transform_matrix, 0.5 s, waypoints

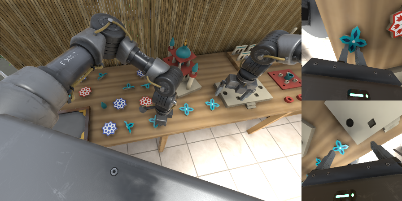R 601 -241 87, 0 0 -100, 5 -100 0, 110. L 397 55 21, 0 0 -100, 99 14 0, 21. Base. Head 17 57. Camera 117 21 645, 51 16 -84, 30 -96 0
right matrix: 0.999 0.052 -0.001 0.601 0.052 -0.999 0.000 -0.241 -0.001 0.000 -1.000 0.087; gripper: 0.110
left matrix: -0.142 0.990 0.000 0.397 0.990 0.142 0.000 0.055 0.000 0.000 -1.000 0.021; gripper: 0.021
base: 0.000 0.000 0.000
head: 0.300 1.002

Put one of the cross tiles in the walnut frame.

left matrix: -0.165 0.986 -0.003 0.390 0.986 0.165 -0.002 0.092 -0.001 -0.003 -1.000 0.062; gripper: 0.012
head: 0.300 1.000
